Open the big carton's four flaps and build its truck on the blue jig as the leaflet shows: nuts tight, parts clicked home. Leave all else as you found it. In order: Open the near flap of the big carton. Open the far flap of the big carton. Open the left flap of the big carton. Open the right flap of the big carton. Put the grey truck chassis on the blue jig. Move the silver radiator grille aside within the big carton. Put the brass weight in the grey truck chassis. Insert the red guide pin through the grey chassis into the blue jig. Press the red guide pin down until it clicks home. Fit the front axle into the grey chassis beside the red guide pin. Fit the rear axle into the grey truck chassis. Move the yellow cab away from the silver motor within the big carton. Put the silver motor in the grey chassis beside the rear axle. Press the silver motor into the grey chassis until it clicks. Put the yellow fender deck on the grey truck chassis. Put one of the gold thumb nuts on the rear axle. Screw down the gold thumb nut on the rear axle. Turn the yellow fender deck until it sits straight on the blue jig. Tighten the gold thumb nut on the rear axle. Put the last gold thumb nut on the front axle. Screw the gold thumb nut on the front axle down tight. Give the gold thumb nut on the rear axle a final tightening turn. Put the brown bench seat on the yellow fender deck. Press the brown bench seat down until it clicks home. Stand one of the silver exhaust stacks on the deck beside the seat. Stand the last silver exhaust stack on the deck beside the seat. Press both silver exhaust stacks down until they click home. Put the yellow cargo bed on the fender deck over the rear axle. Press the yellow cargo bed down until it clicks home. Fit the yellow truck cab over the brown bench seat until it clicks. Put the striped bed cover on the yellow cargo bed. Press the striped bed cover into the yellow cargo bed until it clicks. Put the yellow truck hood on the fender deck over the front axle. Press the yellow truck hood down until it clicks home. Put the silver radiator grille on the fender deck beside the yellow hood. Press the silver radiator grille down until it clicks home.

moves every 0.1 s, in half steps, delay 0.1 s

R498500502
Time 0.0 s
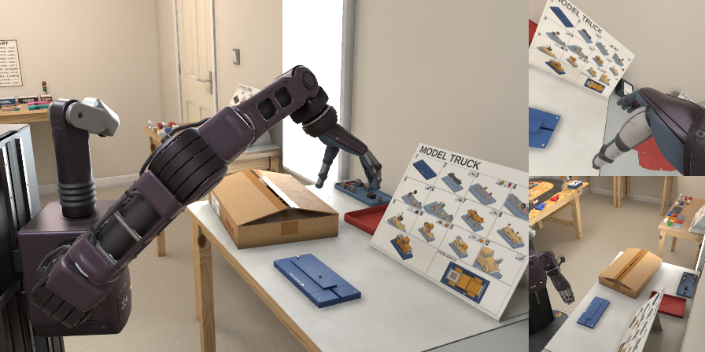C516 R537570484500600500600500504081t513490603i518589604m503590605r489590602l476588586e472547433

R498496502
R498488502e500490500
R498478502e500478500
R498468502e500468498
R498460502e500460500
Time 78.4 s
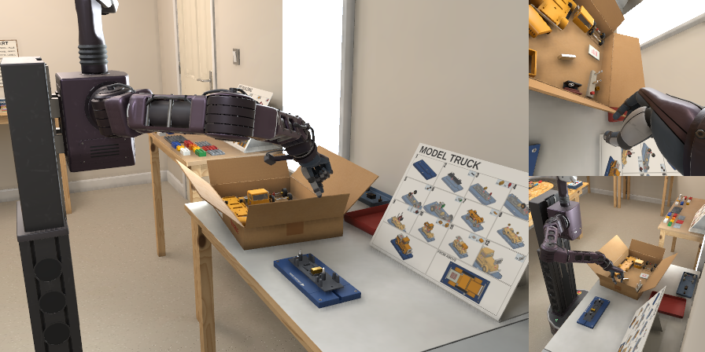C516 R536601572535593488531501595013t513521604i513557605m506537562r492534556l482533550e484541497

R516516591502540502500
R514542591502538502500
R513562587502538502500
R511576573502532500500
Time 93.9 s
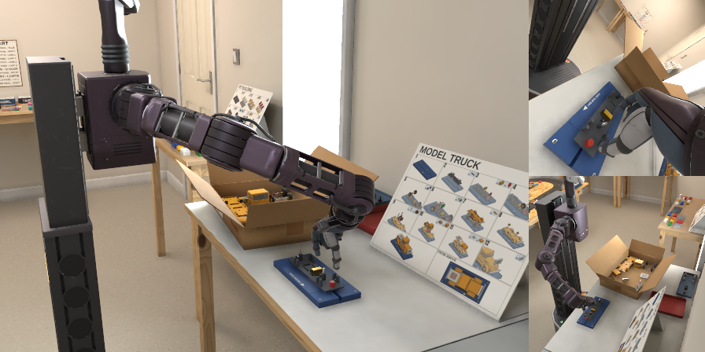C516 R533622515505600507456496590038t512505605i513574606m505537562r492534555l482533550e483552489

R496540511495508509500
R497532505
R498512502500500500500
hold
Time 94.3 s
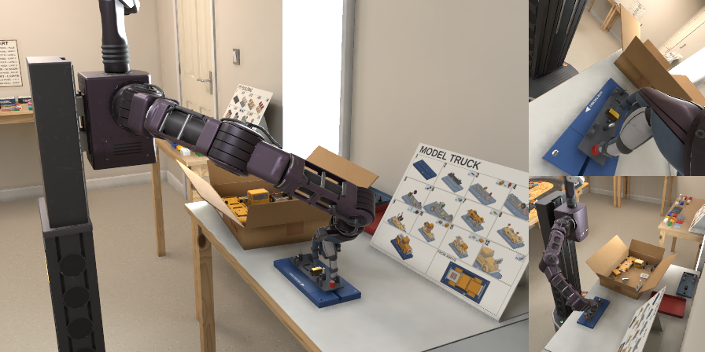C516 R532629517499600504461496592038t512505605i513574606m505537562r492534555l482533550e487555492

hold
R498500502500500500500
hold
hold
hold
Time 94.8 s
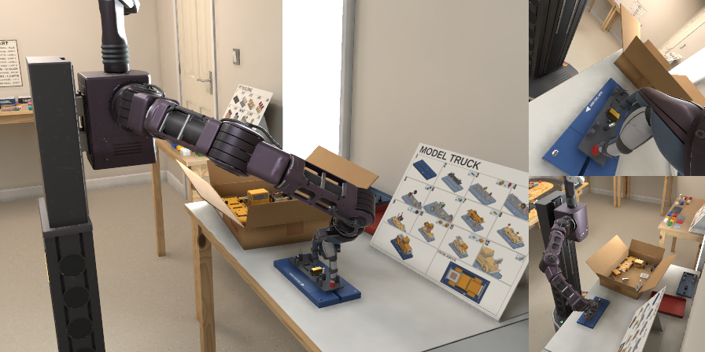C516 R532629517499600504460496592038t512505605i513574606m505537562r492534555l482533550e487555492

R498502502
R498506502
R498508502
R498506502
R498506500
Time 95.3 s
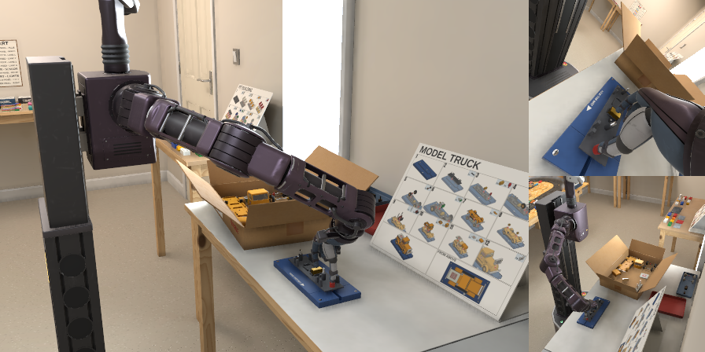C516 R532630517499600504460496592038t513505605i513574606m505537562r492534555l482533550e487556493

R498508500
R498508500
R498510500t500501500
hold
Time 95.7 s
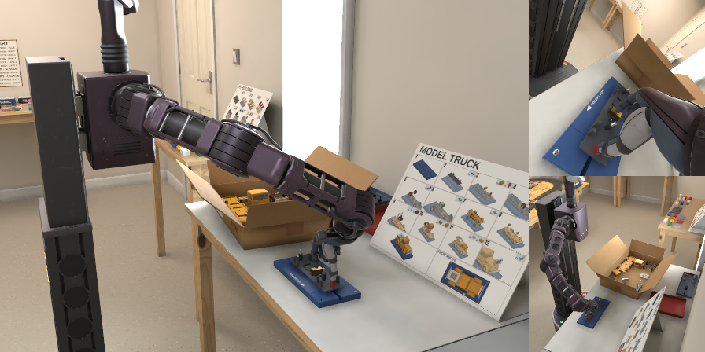C516 R532630517499600503461497592039t512504605i513574606m505537562r492534555l482533550e487556493

hold
Rt501502500
hold
hold
R498510502t501502500i500499499
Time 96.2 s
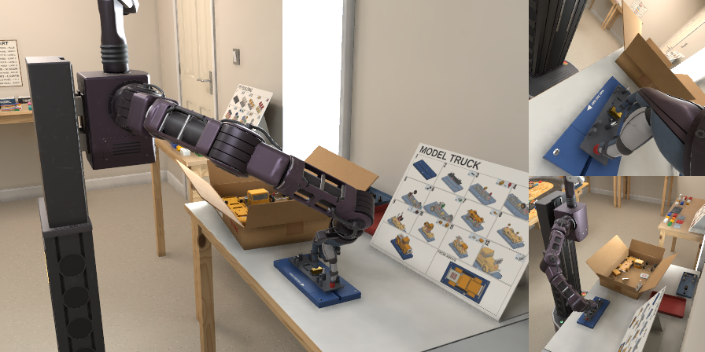C516 R532630517499600503461497592039t512504604i513574606m505537562r492534555l482533550e487556493

R499512504
R499514504t501503500i499499499
R499516504
R498516502i499500500
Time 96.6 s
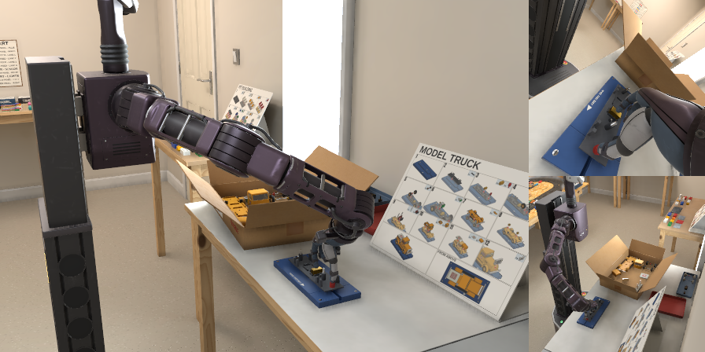C516 R532631517499600503461497592040t513503604i513573605m505537562r492534555l482533550e487556493

R498516502t501505501
Rt501506501i500500501
hold
Rt501507501
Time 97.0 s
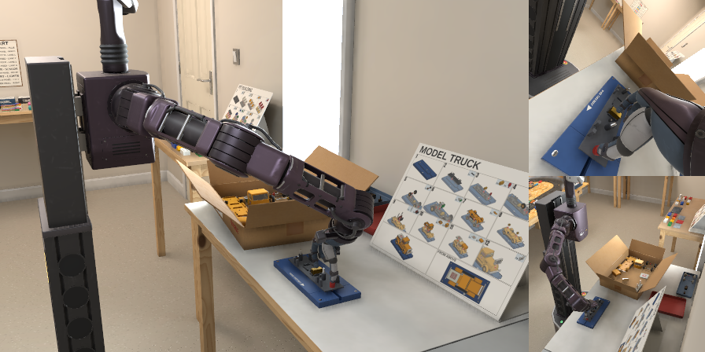C516 R532631517500600503461497592040t513502604i512573605m505537562r492534555l482533550e487556493

Ri500499501
R498512500t500508501
R500508500i500497501
R500504500t501508500
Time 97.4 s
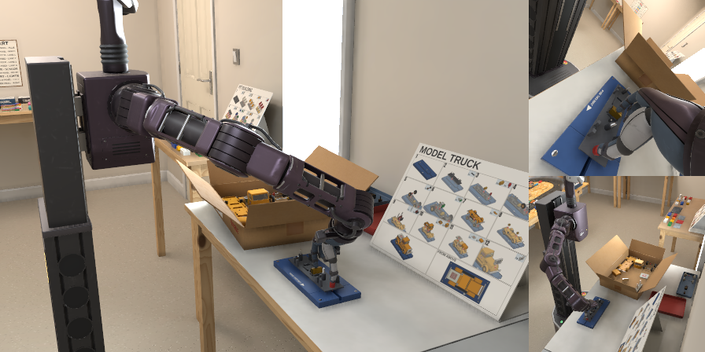C516 R532631517500600503461497592040t512503604i512575606m505537562r492534555l482533550e487556493

R498500500t501508500
R496498503
R496496503i501500499
Rt500503500i500501499
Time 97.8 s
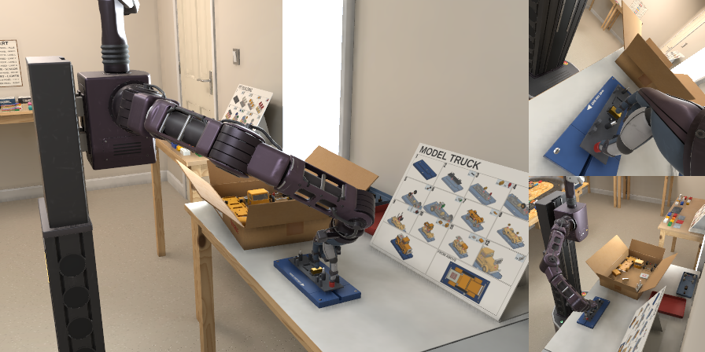C516 R532630517499600503460497592034t513508604i512572606m505537562r492534555l482533550e487556493

Rt500499500
R498498502t500495500
Rt499494500
hold
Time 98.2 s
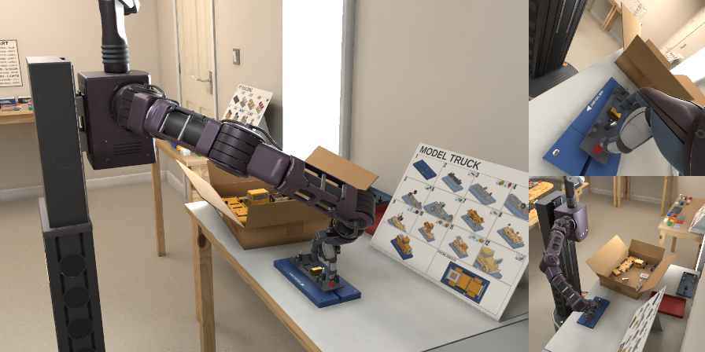C516 R532630517499600504460496592033t513510605i512573605m505537562r492534555l482533550e487556493

R498498502
R498496500t500499500
R498494500
R498494500
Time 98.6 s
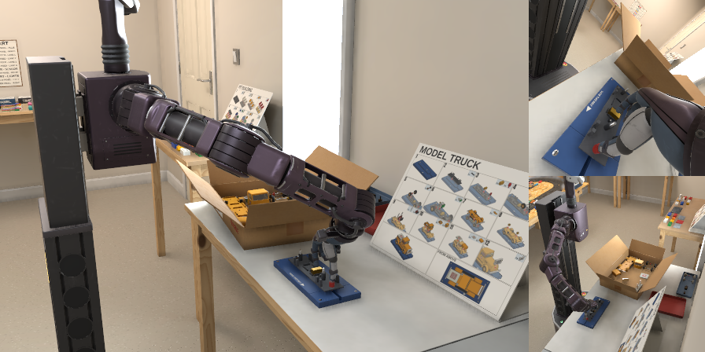C516 R532630517499600504460496592037t512505605i512573605m505537562r492534555l482533550e487556492

hold
hold
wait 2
R498502502
R500506500
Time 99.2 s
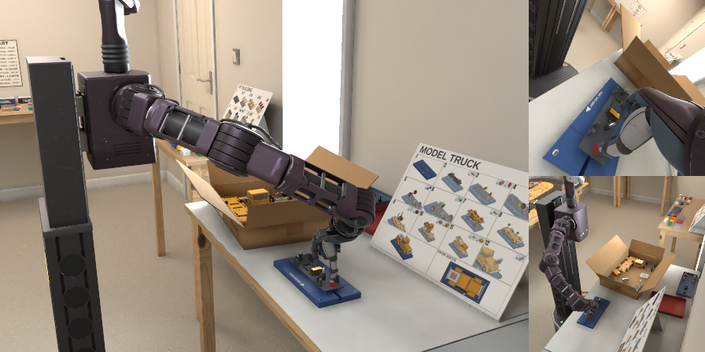C516 R532629517499600504460496592038t513505605i512573605m505537562r492534555l482533550e487555492

R500508500
R498506502
R498506502
R498508502
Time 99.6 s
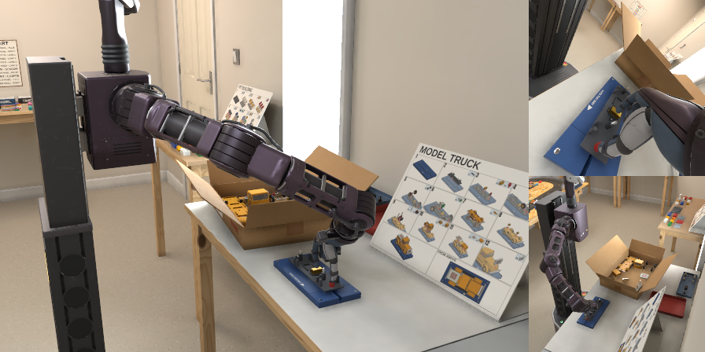C516 R532630517499600504460496592038t513504604i512573605m505537562r492534555l482533550e487556493

R498508502
R498510500t500502500
Rt500503500
hold
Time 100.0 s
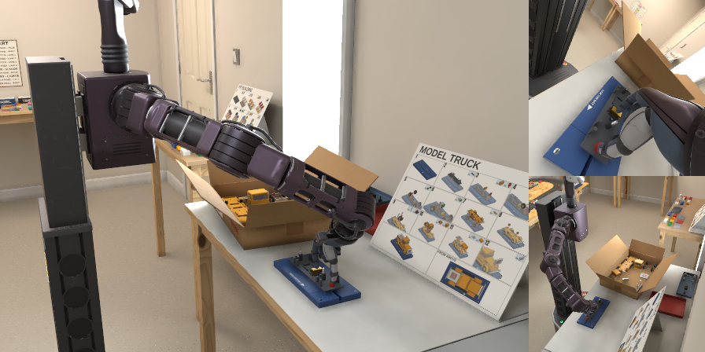C516 R532631517499600504460496592039t512503604i512574605m505537562r492534555l482533550e487556493

Ri501500500
Rt501503501
Ri501499501
Rt501504501
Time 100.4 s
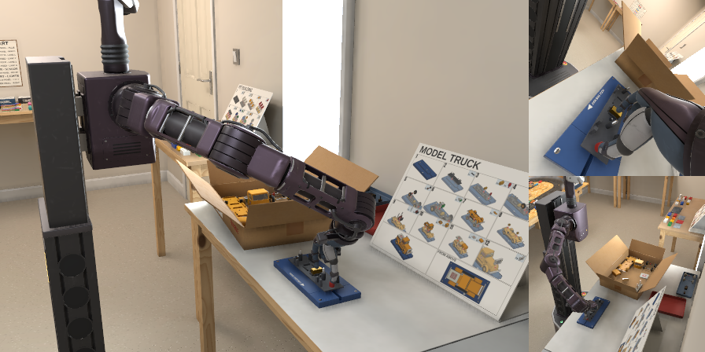C516 R532631517499600504461496592039t512504604i512574605m505537562r492534555l482533550e487557493

Rt501504500
hold
R496512503
R495512505
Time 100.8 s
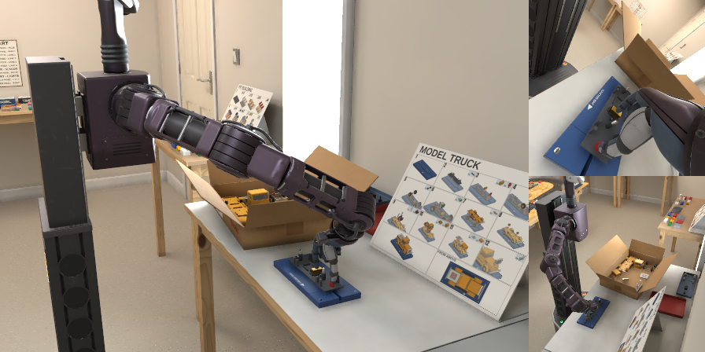C516 R532631517499600504461496592038t513504604i513574606m505537562r492534555l482533550e487557493

R495514505t501504500i501499500
R495518505
hold
R496520503t501507501
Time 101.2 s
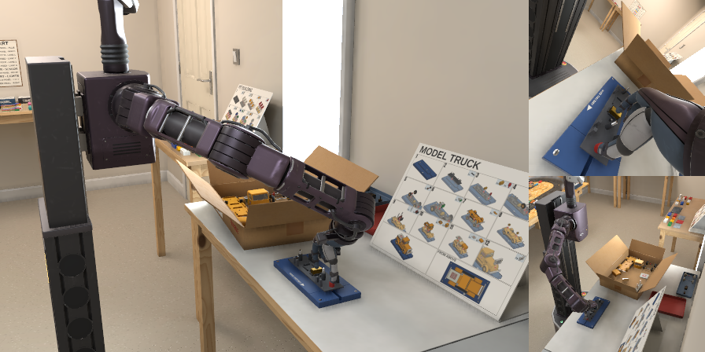C516 R532631517499600505461495592040t512503604i512573605m505537562r492534555l482533550e487557493

Ri501501500
Rt501508501
Rt501509500i501501500
Rt502509500
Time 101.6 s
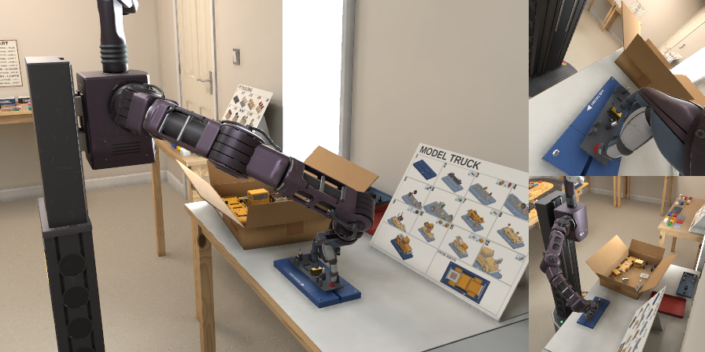C516 R532631517499600505461495592040t512503604i512573605m505537562r492534555l482533550e487557493

R496516503t502509500
R498510502t502509501i501501501
R498504502t502510501
R498500500
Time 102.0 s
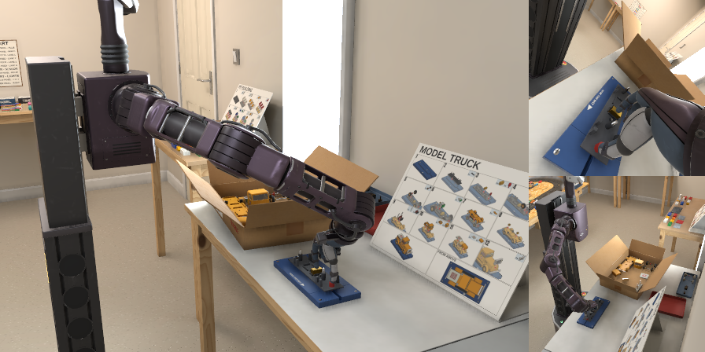C516 R532631517499600504461496592039t512504604i513574605m505537562r492534555l482533550e487557493

R498496502i501500500
R496494503
Ri500499500
Ri499500500
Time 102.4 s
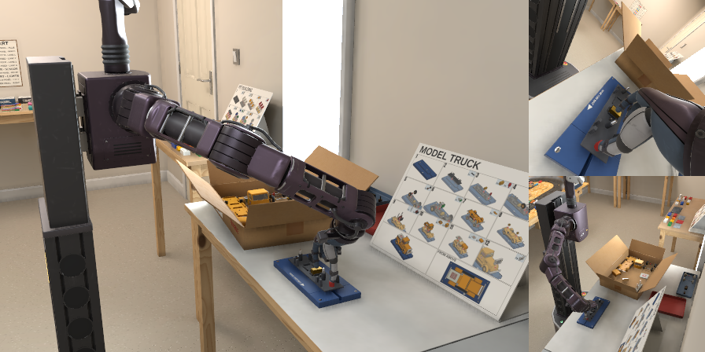C516 R532630516499600504460496592036t513507605i514574606m505537562r492534555l482533550e487556493

Rt501506499
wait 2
Rt501505500
R497496505t501505500
R497494505
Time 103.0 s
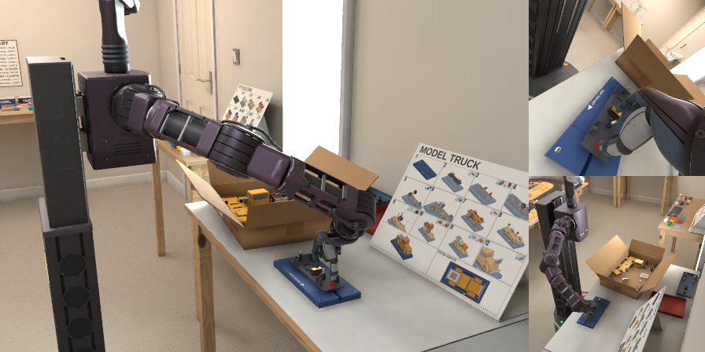C516 R532630516499600504460496592036t513506604i513574606m505537562r492534555l482533550e487556493

R497492505t501505500
hold
Rt500498500
R498498502t499495500
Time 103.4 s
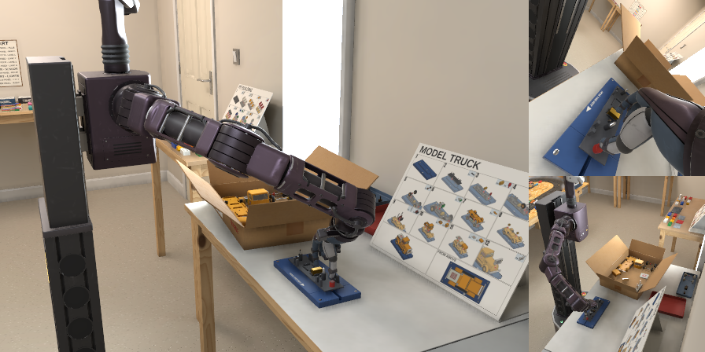C516 R532629517499600504460496592032t513510604i513574606m505537562r492534555l482533550e487556492

hold
hold
hold
R498502502
R499506504
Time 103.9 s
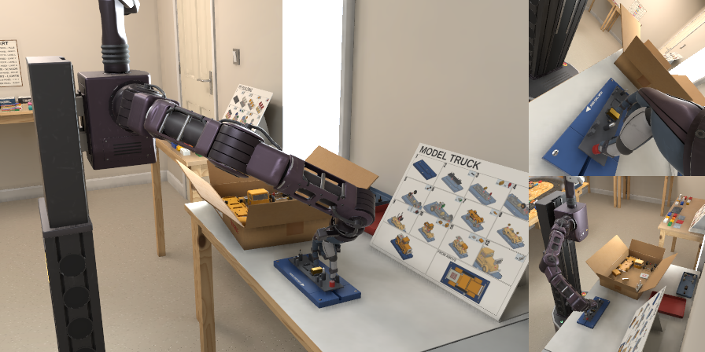C516 R532629517499600504460496592037t513506604i513574606m505537562r492534555l482533550e486556492

R499508504
R498506502e505500505
R498506500e505500505
R498508500e503498506
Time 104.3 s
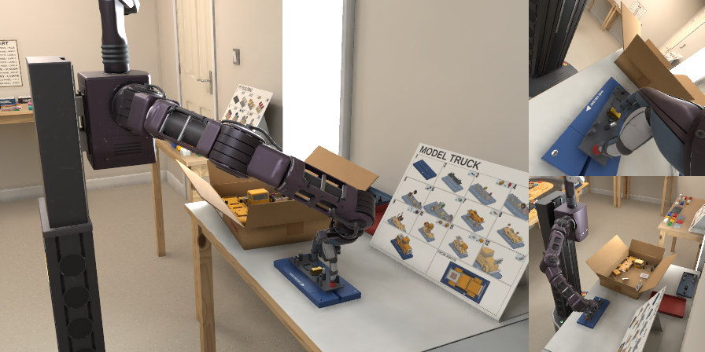C516 R532630517499600504460496592037t513505604i513574606m505537562r492534555l482533550e487556493

R498510500e501504504
R498512500e503504506
Ri500499500e501506504
hold
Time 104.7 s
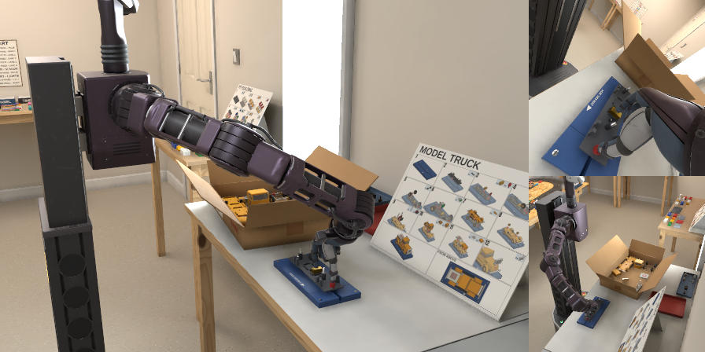C516 R532631517499600503461497592039t512504604i512574606m505537562r492534555l482533550e487555493

R498510500
hold
Rt500502501
hold
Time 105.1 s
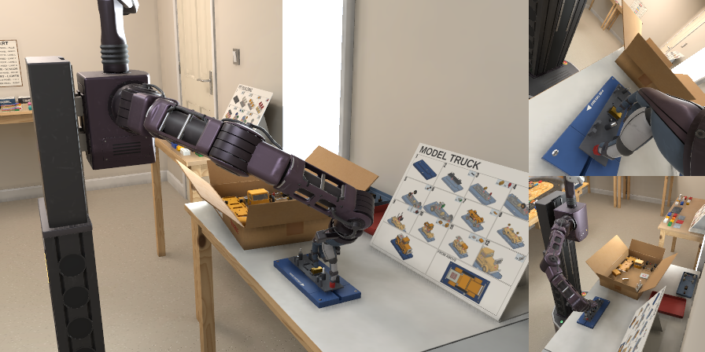C516 R532631517499600503461497592039t512504604i512574605m505537562r492534555l482533550e487556493

hold
R496512503t500503501
R496514503i500498499
R496516503
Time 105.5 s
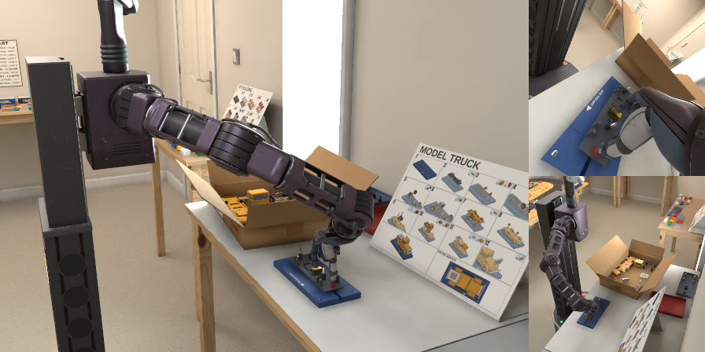C516 R532631518500600503461497592040t512503605i512574605m505537562r492534555l482533550e487556493

R496518503t501505500
R496520501i501499500
hold
R498520500503500504500t501507500i501500501
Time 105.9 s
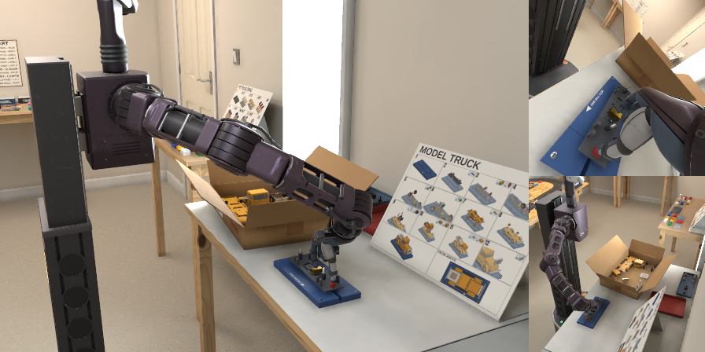C516 R532631518500600503461498592040t512502604i512573604m505537562r492534555l482533550e487556493

Rt501508500
hold
R496518501t501509501
R496514501
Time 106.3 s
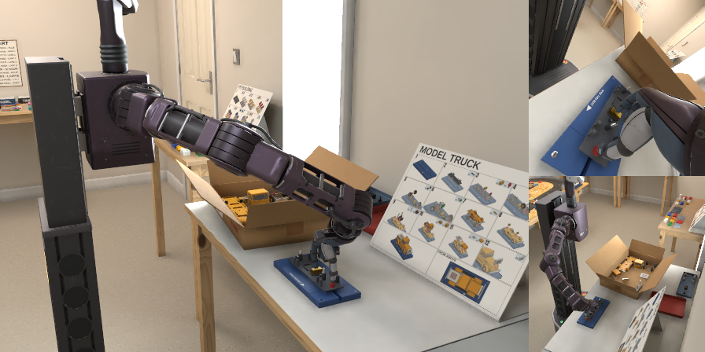C516 R532631518500600502461498592040t512503604i513574605m505537562r492534555l482533550e487556493

R498508500t501509501
R498502500t501509501
R500498500
R498496500t501508500
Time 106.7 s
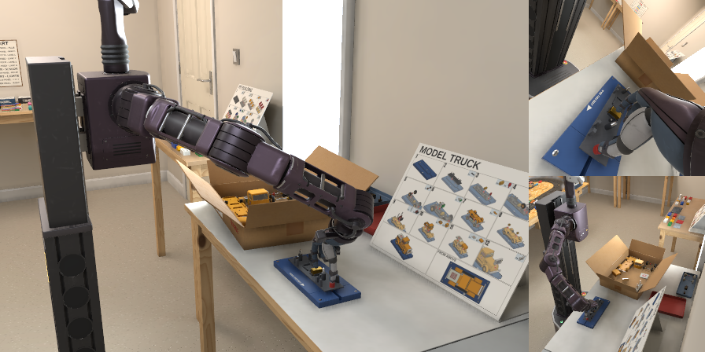C516 R532630517499600503461497592037t512506605i513574605m505537562r492534555l482533550e487555493

R496496503t501506500i499498501
R496496503t500501500
Rt500495500i499500500
Rt499493500
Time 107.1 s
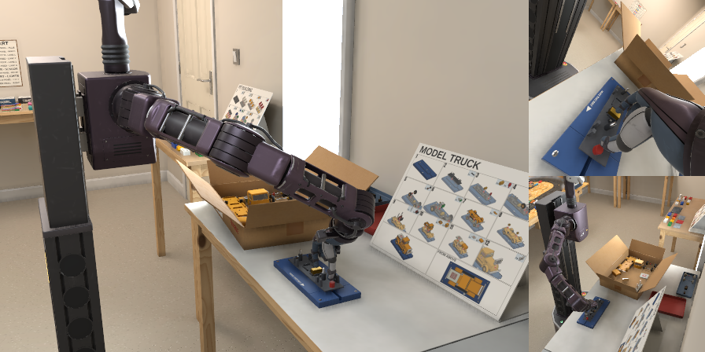C516 R532630517499600504461496592030t513512605i512573606m505537562r492534555l482533550e487555493

hold
hold
R498496500
R498494500
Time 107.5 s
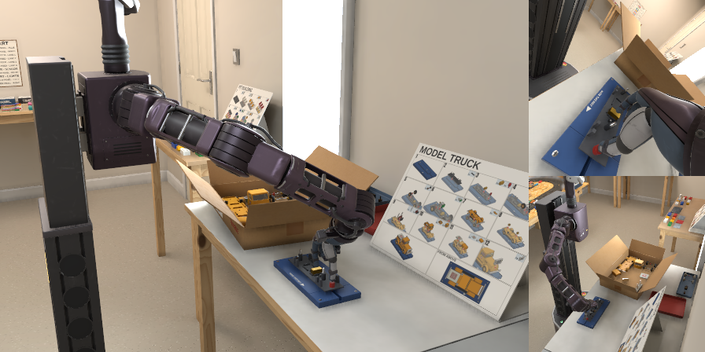C516 R532630517498600504461496592037t512506605i512573606m505537562r492534555l482533550e487555493

R498494500
R500496500
hold
hold
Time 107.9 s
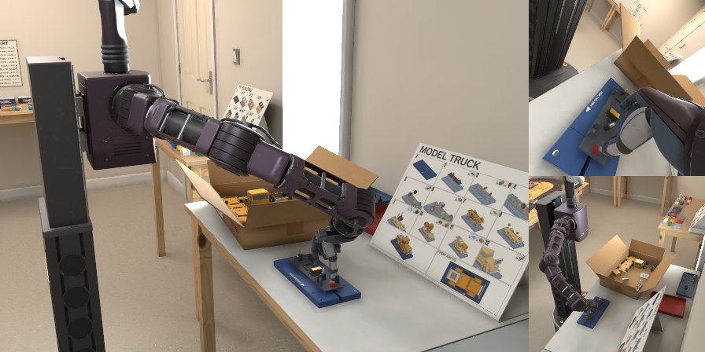C516 R532629517498600504461496592037t512505605i512573606m505537562r492534555l482533550e487555492

R498498502
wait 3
Rt500499500i501501500m500500501
Rt500496500i502505500m499501510
Rt500490500i505511500m499509527
Rt500487499i505511500m499533540
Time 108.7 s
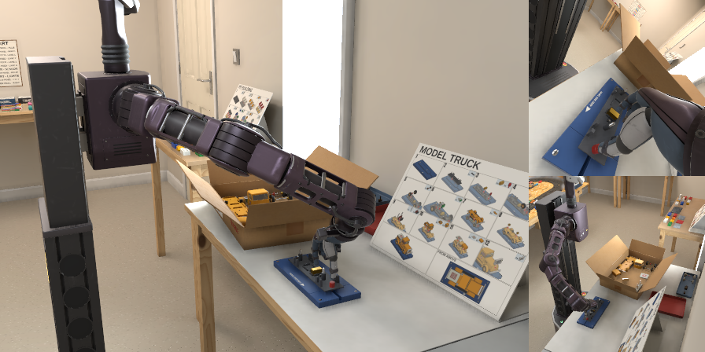C516 R532629517498600504461496592040t512503605i513576606m505536568r492534555l482533550e487555492

Rt500488498i506511498m501550532
Rm501541517
Ri502503499m501525502
Rm500510500
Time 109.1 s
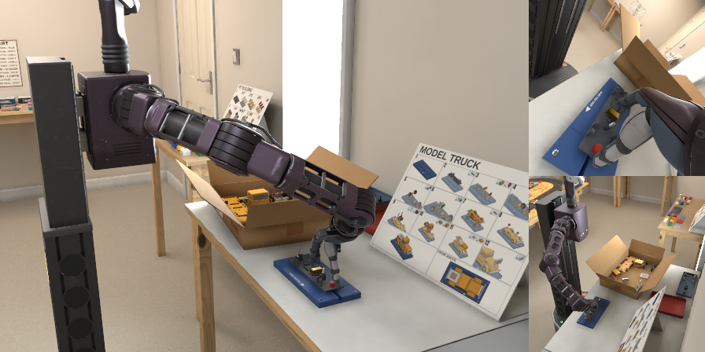C516 R532629517498600504461496592081t512490603i520586605m505583606r492534555l482533550e487555492

hold
hold
hold
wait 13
R497466507t500515502i500490501m500491500
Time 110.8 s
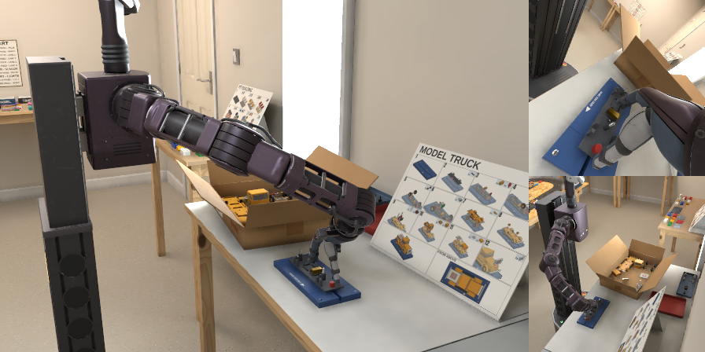C516 R532629517498600504461496592081t512490603i520588605m505590606r492534555l482533550e487555492

R495434517t500517502i500488501m500488500
R490424544t500516501i500488500
R484432572t500511500i500491500m500489500
R482442593500502500500t500504500i500490500m500489500
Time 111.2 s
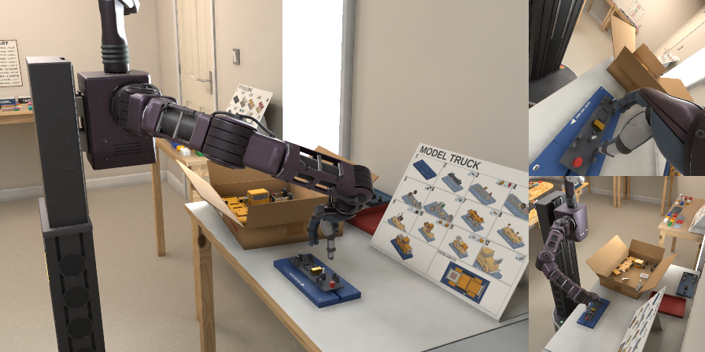C516 R531617523499600504461496592058t512506605i520575606m505578606r492534555l482533550e484551489

R482452603t500505500i500496500m500489500
R480458607500502500500i500497500m500495500e516484511
R481460609500502500500m500499499e522482519
R479462611500504500500t501512498i500494499m500495498r500500499l500500499
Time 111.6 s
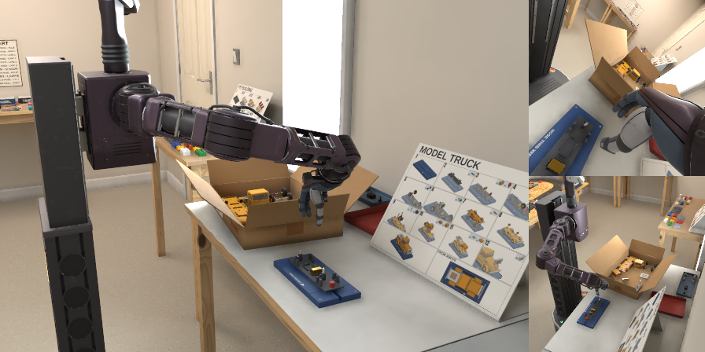C516 R527607544499600503462497592045t512511605i520569606m505568606r492534555l482533550e484548489

R479468611t500504499i500498499m500496499r500500499l500499500
R479474611500502500500t501513498i500493499m500492499r500500498l500500499
R479482613500502500500t500494501i500501500m500502501r500500501l500500501
R477492614500502500500r500500501l500500501
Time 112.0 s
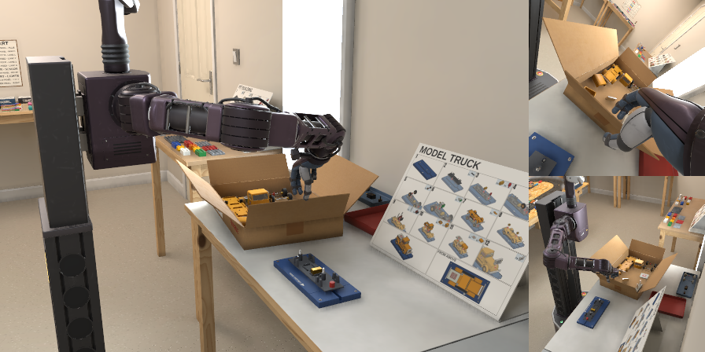C516 R523601567499600502464498593030t513520603i520564605m505562604r492534554l482533549e491545496

R477500614500502500500
R479510613
R479518613502504500500
R479526613
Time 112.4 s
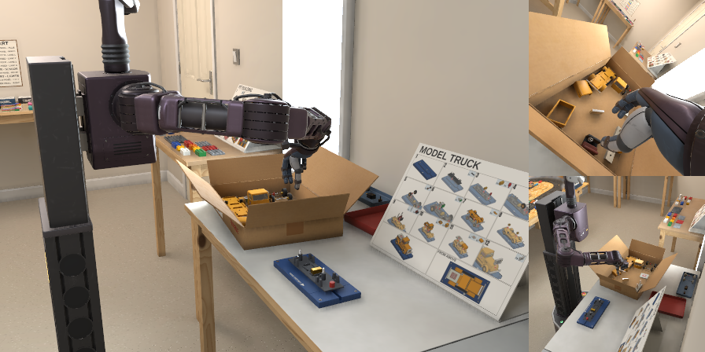C516 R519602591499600501465498594041t513512605i520566605m505566605r492534555l482533550e500545510

R479530609500502498500
R479534609500502498500e532488600
R481534609500504498500e525484607
R481534609
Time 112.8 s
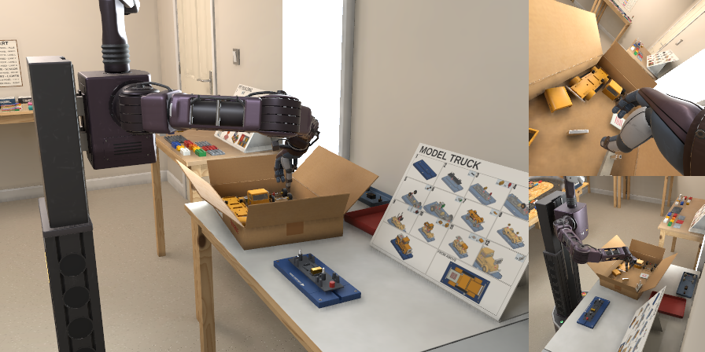C516 R515608614499600501467499594041t513512605i520566605m505566605r492534555l482533550e508546529

R481534609500502498500
R481534609500502498500
R481534609500504498500e491522609
R481534609e482528607
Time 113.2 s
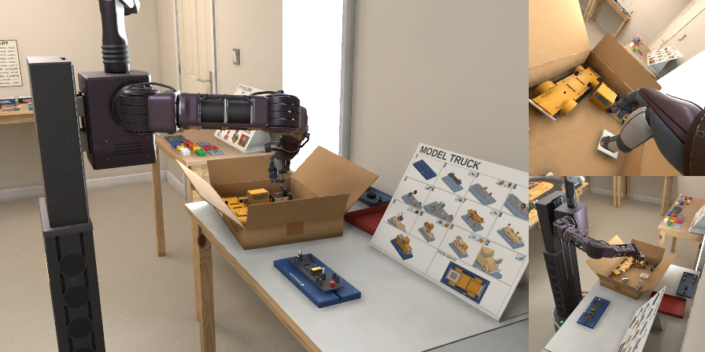C516 R511615637499600500468500595041t513512605i520566605m505566605r492534555l482533550e509549551

R480536607e472532608
R485536586500502498500e469536589
R488532561
R493524532
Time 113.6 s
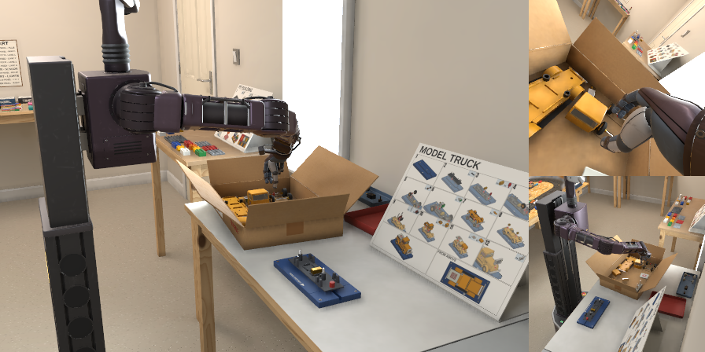C516 R507622657499600499470500595041t513512605i520566605m505566605r492534555l482533550e504555573

R500512510
hold
hold
hold
